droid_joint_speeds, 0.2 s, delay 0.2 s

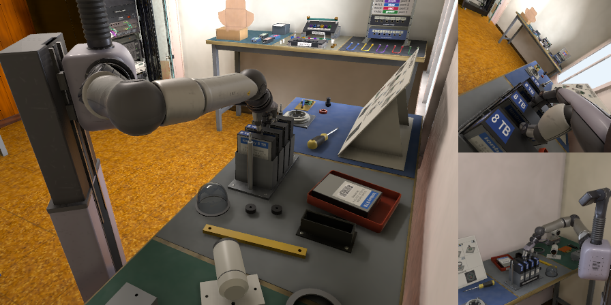R joints 134 72 44 121 -72 -39 -13, 452 -147 152, 6 8 -99, 62 78 11, 26, tips 14 20 104, 22 60 105, 9 57 105, -8 36 47. Torso joints 783. Base. Camera 217 -936 554, 15 85 -50, 98 -19 -3

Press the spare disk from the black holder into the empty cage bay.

[0.01, 0.01, 0.01, -0.02, 0.03, -0.02, -0.03, 0.60, -0.005, 0.001, 0.002, 0.000, 0.000, 0.000, -0.009, 0.002, 0.000, 0.000, 0.003, 0.015, 0.000, 0.000, 0.000, 0.00]
